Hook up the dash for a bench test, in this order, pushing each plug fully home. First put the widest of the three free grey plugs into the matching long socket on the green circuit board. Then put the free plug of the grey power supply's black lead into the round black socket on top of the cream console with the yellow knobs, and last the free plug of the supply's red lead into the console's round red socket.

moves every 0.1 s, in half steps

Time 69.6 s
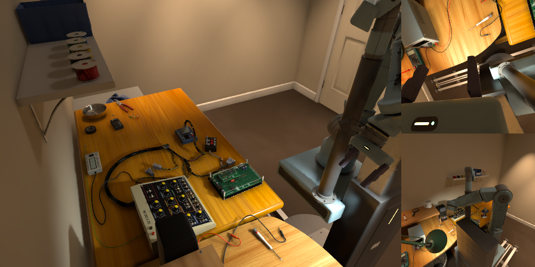C535 R595629391445582484477504597072e657559468

hold
R498480503500504500500
R493450509500510500500
R489420514503516500500
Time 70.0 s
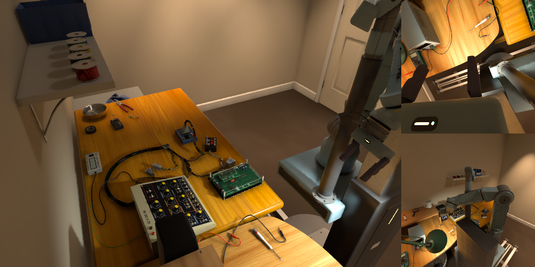C535 R594622393444582486481504598072e659559469

R485400519503520500496
R484390521500522500500
R486384522498524499500
R485384519494524498500
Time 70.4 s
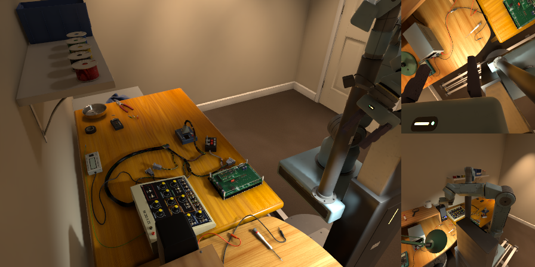C535 R592598397443582495498504600068e662560469

R485384516490524497497
R489386514485526496500
R487384513481526495500
R490414510485520496500
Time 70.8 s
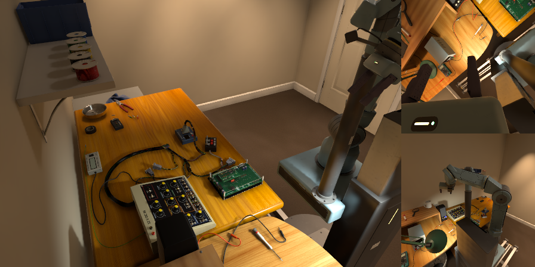C535 R589573400445583495516516597065e658559468

R495462506e490500490
R497494500e511502486
R501500498e515504487
R499494502497502500497e515504487
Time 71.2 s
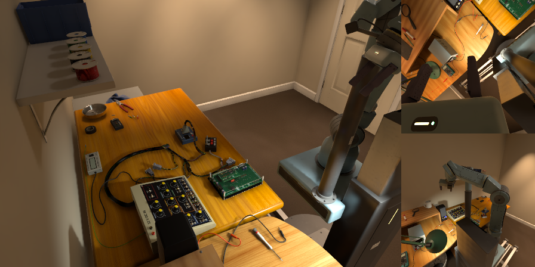C535 R589571400445584495518517597065e658560465

R493460512491510498497e502502484
R486422525484518498500
R474408540480522497500
R468410558477522497500
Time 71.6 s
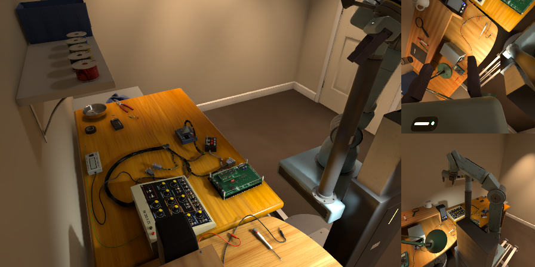C535 R586555407446584492530528591062e654559463

R461420573476522499500
R456430583478522498496
R452462589486522499500
R450500590494520498500
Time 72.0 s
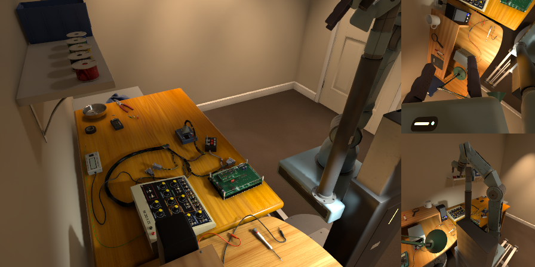C535 R576544424445583489544540580058e648559466

R455528591501520498500
R452550592507518498500
R463548570507514498500
R484526533
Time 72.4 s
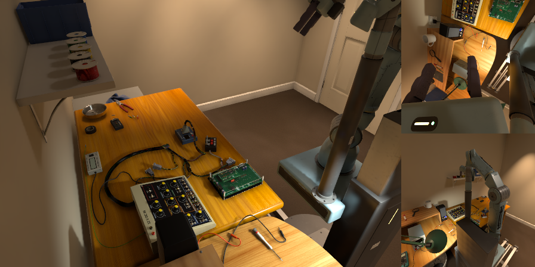C535 R567552441446584498554537576058e654559466

Re500498513
hold
Re491498518
hold
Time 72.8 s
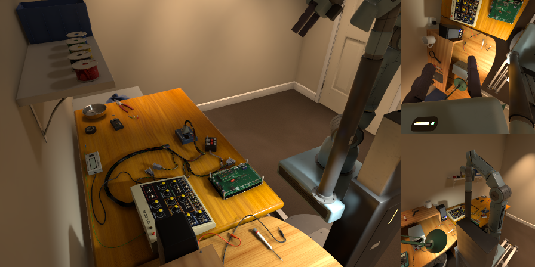C535 R567552441446584498554537576058e654559468

Re492498517
hold
Re493498515
R500502497
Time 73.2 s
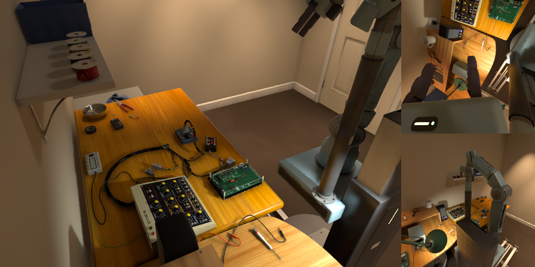C535 R567552441446584498554537576058e653559471

Re493498512
hold
Re493498512
hold
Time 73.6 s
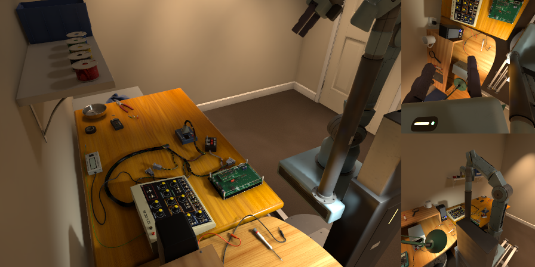C535 R567552441446584498554537576058e652558474

Re493498509
hold
Re493500509
hold
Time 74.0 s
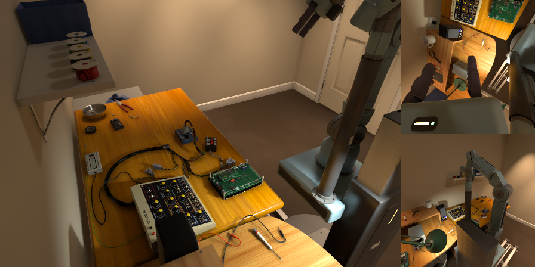C535 R567552441446584498554537576058e651558476

Re493498509
R489514517503504500497
R471542554507512498500
R457568578509520495500e512500514
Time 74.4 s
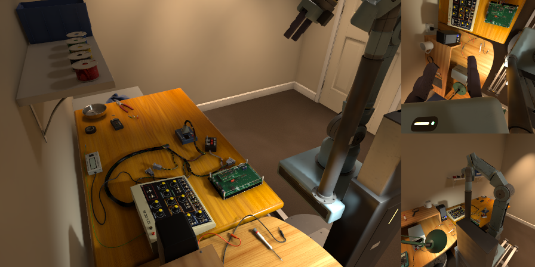C535 R563558449447585504559534573055e651558478

R456580580511524493500e506500512
R460586565511530493500
R464596553512538491500
R467606543514544488497
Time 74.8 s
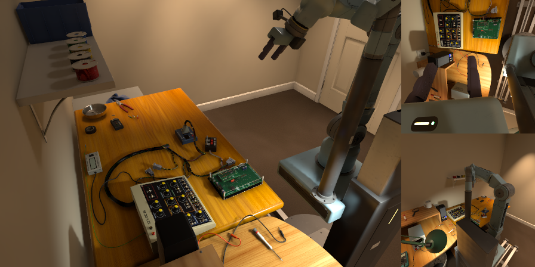C535 R554578462456587523578524558055e650558478

R470610535514548488500
R472608529514548488500
R474608528514548488500
R472612526513550487500
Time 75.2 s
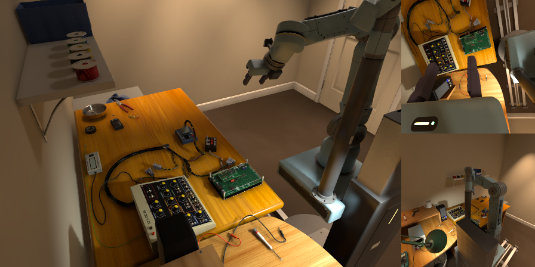C535 R548602469477587544595511528052e638558475

R474610528513550487500
R474610528514550488500
R474608528513548490500
R474606528510548490497e403530475
